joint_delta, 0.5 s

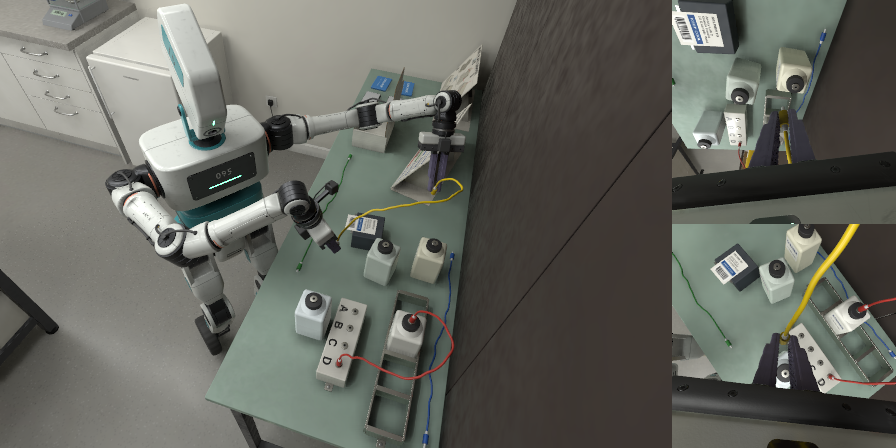R joints 98 -4 -64 62 -88 92 164, 493 144 359, 4 42 -91, 100 -10 0, 14. L joints 94 74 -57 67 -86 106 140, 482 541 358, 34 -25 -90, 59 81 0, 14. Torso joints 388. Base. Camera 1009 -272 1217, -51 41 -76, 58 81 5

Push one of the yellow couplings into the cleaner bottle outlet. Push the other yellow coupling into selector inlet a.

R499502500503500499500486 L500498500499499499500486 B526501511
